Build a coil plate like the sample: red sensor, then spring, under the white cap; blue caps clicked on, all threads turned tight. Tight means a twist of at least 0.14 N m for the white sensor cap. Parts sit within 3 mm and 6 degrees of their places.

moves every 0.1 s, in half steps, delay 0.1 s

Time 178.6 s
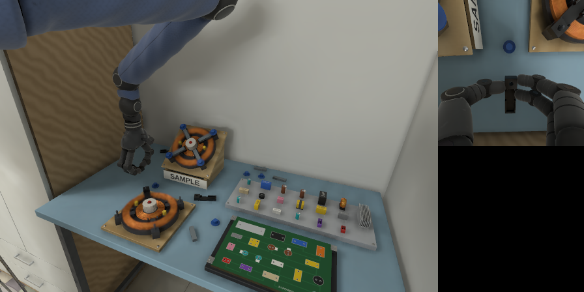C525 R426628463499600500456499410017t500479658i515519660m485518660e489478420

R559490421496462501500e620498381
R565490428496462501500e619508371
R572492432496462499500e616504365
R577494434498462499500e606500362
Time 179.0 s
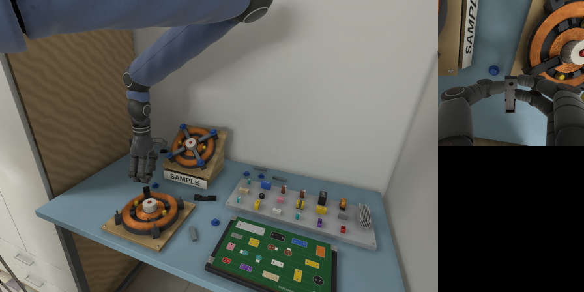C525 R440626445499600499484498401017t500479658i515519660m485518660e505479405

R580492438498460501500e608510347
R581496440498460501500e603512342
R581498440498462499500e594520340
R573502442498464499500e587530338
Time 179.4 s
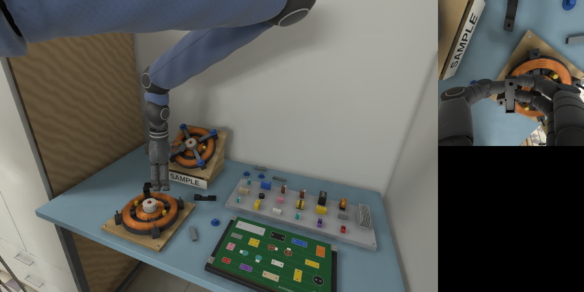C525 R458624432499600498514498401017t500479658i515519660m485518660e520480385

R555506451498472499500
R536510465498480499500
R516514483
R505512495
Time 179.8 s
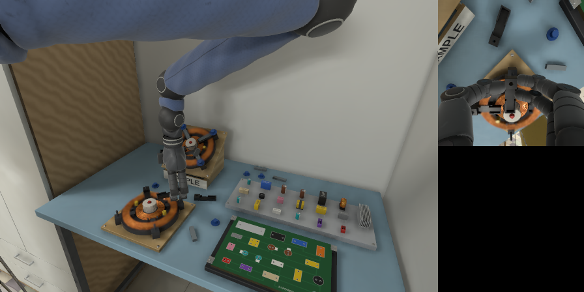C525 R469626422500600497533497405017t500479658i515519660m485518660e529483369

R498508501499500498500
hold
hold
Rt500504499i500494497
hold
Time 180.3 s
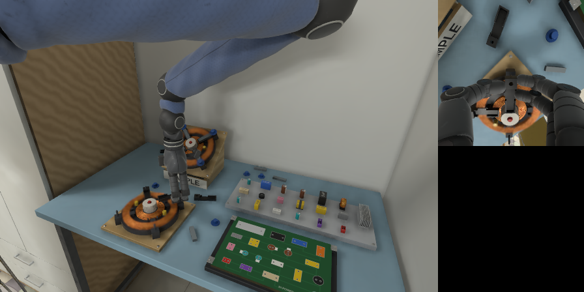C525 R470627422501600497533497406017t500479658i515519660m485518660e530484368

hold
hold
R494500502
hold
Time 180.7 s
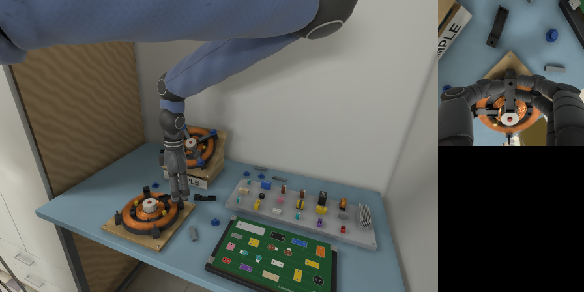C525 R470627422501600497533497406017t500479659i515518660m485518660e530484369

hold
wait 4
R498502501
R498504501499500502500
R498506499
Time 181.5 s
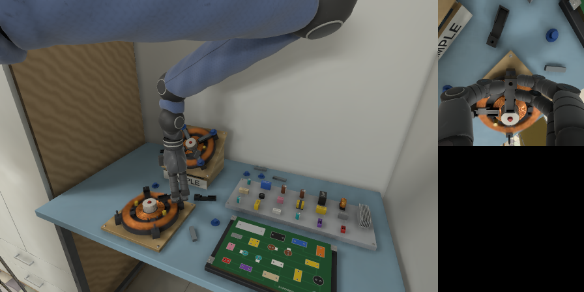C525 R469627422501600497533497406017t500479659i515518660m485518660e530484369

R498506501499500502500
R498506501
R496506501
R496508501
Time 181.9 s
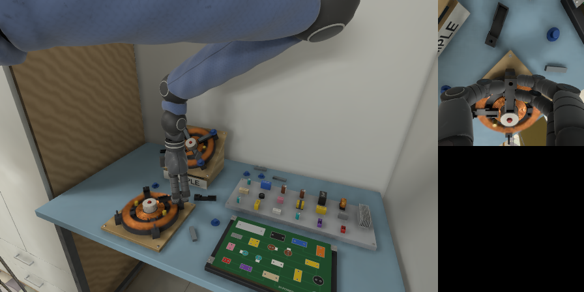C525 R470628421499600496533497406017t500479659i515518660m485518660e530485368

R496510501
R496512501
R496512501
R496512501
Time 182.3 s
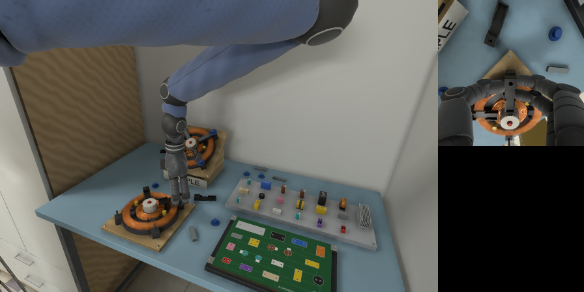C525 R470630422499600496533497406017t500479659i515518660m485518660e530486368

R496512499
R496512501
R496512501
R498510501
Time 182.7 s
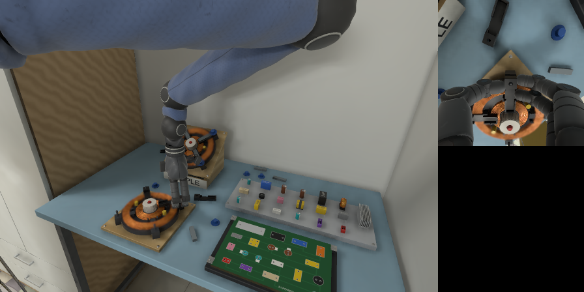C525 R469633422499600496533496406017t500479659i515518660m485518660e530488369

R498506501
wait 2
Rt500503499i500497499m500497499
Rt500501500i500499500m500499500
Rt500499500i500501500m500501500
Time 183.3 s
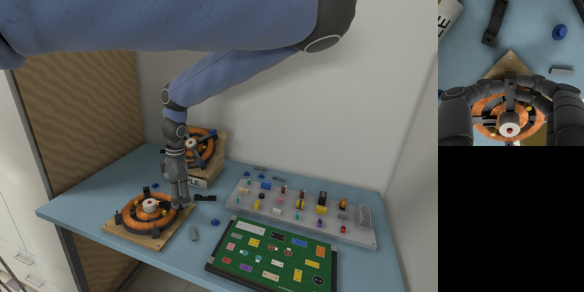C525 R470634421499600496533497406017t500479659i515518660m485518660e530489369

Rt500497500i500503500m500503500
Rt500496500i500504500m500504500
Rt500496500i500504500m500504500
Rt500497500
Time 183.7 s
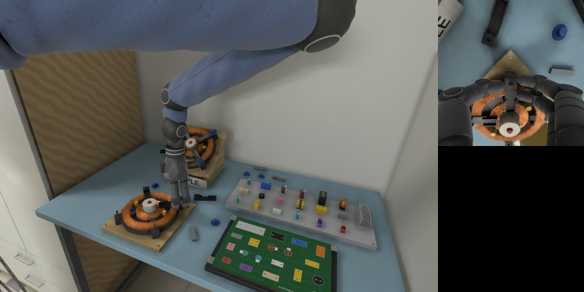C525 R470633421499600496533497406024t500476659i515522660m485521660e530489369

Rt500497500
Rt500499500m500502500
hold
R496498501t500501500
R496490501
R496482501
R496474501
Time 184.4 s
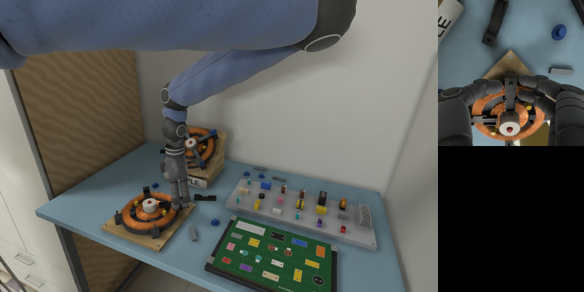C525 R470633421499600496533497406028t500474659i515524660m485524660e530488368

R496476501e528486430
R496482501e525488435
R496490501
hold
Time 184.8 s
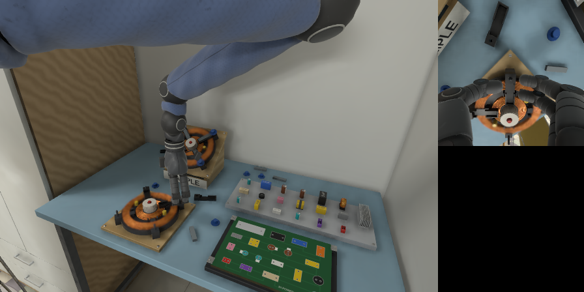C525 R469628421499600496533497406028t500474659i515524660m485524660e530485368

R498502501500500500500
hold
hold
R496500501
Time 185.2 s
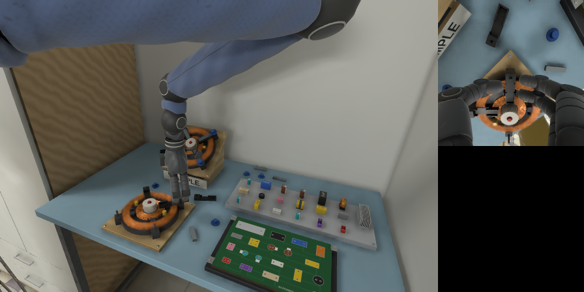C525 R470627422499600496533497406028t500474659i515524660m485524660e530484367

Rt500497500i500504500m500503500
R496494501500504500500t500490501i500512501m500511501
R498488501500508500500t500487508i500520514m500519514
R501486502500518500500t500477517i500519515m500519515
R503490503500528500500t500476515i500522512m500522512
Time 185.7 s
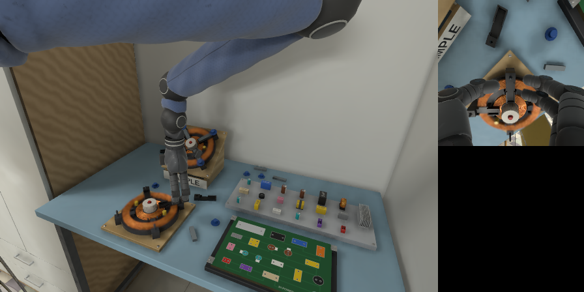C525 R470626422499600497530497405047t500466661i515535665m485534665e530483367

R503492503500534500500t500474509i500522505m500522505
R505494503502536499500t500480503i500521503m500522503
R505496503502538499500t500487500i500515501m500516501e531506418
R503496503502538499500t500493499
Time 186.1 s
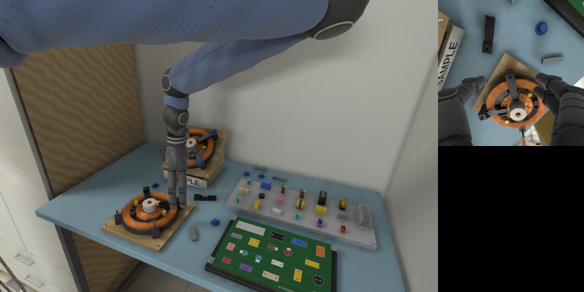C525 R471623422498600498507498400105t500435677i515562678m485562678e532484363

R504496505502538499500m500503500
R505500503499538498500
R505496505499538498500i500501500
R504496505502538499500
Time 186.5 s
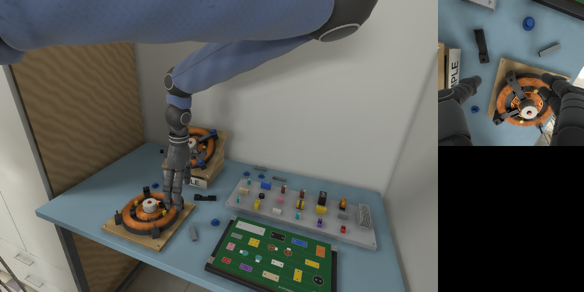C525 R473623422498600499478499403119t500428676i515570678m485570678e533484361

R505498503502538499500
R504500501501538498500
R503500503501536498500e523506429
R503498503500536500500
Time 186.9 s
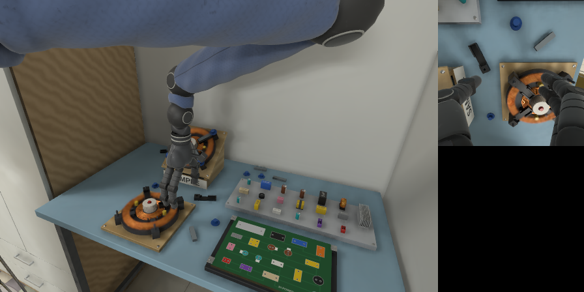C525 R475622423499600501451500413120t500428676i515570678m485571678e534486358

R504498505500538500500
R503500503499538498500
R503500503501538498500
R503500503501538498500
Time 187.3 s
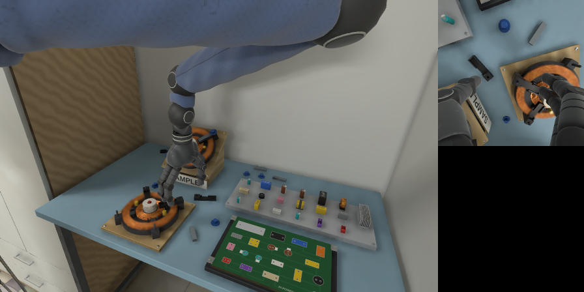C525 R476622424500600502428501430120t500428676i515570678m485571678e534486358

R505500503499538498500
R504500505499538498500e521508434
R504500505499536498500
R503500503501536498500
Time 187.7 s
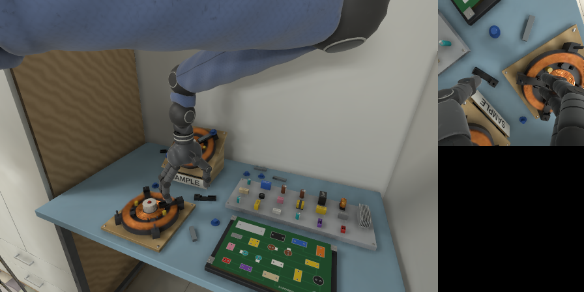C525 R478621424501600502411502454120t500428676i515570678m485571678e535487357

R503500503501538498500
R503500503499538498500
R503500503499538498500e521508434
R503502503499536498500
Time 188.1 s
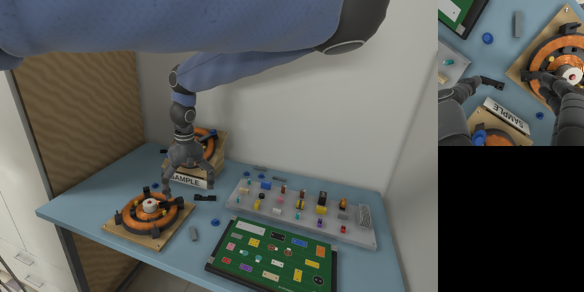C525 R480621425503600502402504481120t500428676i515570678m485571678e535488357

R501500502499522498500
R499500502500508500500
hold
hold
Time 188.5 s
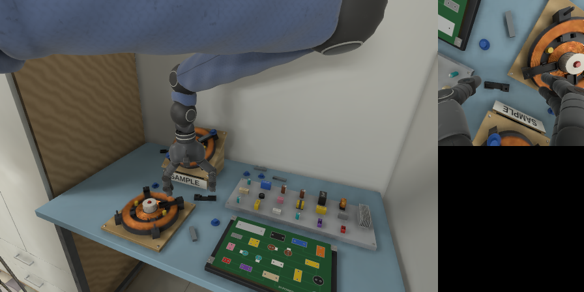C525 R481621425504600501400504498120t500428676i515570678m485571678e535489357

R499500502498516499500
R501500504498532499500
R503502503499536498500
R505502503499538498500
